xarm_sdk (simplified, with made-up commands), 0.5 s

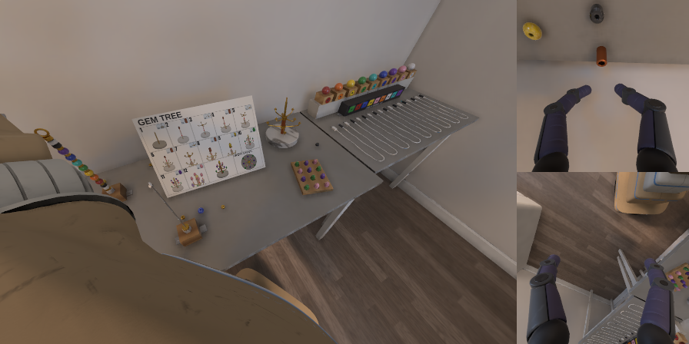R 339 -374 303, 0 0 -100, 0 100 0, 126, tips 0 -74 146, 0 74 147. L 32 894 91, 26 58 -77, -91 41 0, 35, tips 0 26 146, 0 -25 147. Base. Head 32 50. Camera 86 43 585, 54 34 -77, 53 -85 0
right.set_servo_cartesian([339.2, -374.3, 302.6, 179.9, -0.1, 180.0])
right.set_gripper_position(850)
right.move_thumb(0.0, -74.4, 146.1)
right.move_index(0.0, 73.6, 146.7)
left.set_servo_cartesian([31.8, 894.5, 90.7, -179.8, 39.8, -114.2])
left.set_gripper_position(234)
left.move_thumb(0.0, 25.9, 146.2)
left.move_index(0.0, -25.4, 146.5)
base.move(0.0, 0.0, 0.0)
head.move(32.0, 50.0)

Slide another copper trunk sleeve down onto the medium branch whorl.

right.set_servo_cartesian([339.6, -374.8, 302.2, 180.0, -0.1, 180.0])
left.set_servo_cartesian([30.1, 899.9, 74.0, -180.2, 40.0, -116.5])
left.set_gripper_position(235)
left.move_thumb(0.0, 25.2, 146.3)
left.move_index(0.0, -24.9, 146.8)
base.move(-0.1, 0.1, 0.0)
head.move(31.9, 50.0)
